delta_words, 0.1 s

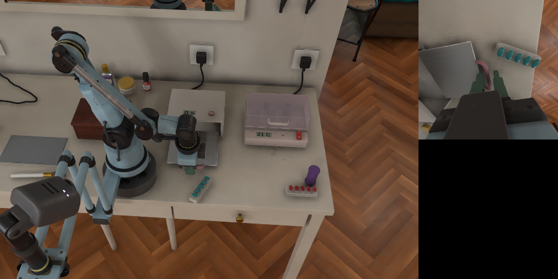R -53 949 694, 1 99 14, -6 14 -99, 24. Camera 1736, 0 77 64, 100 0 0

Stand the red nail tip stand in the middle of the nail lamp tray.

R up 6 near 1 tipaway 0
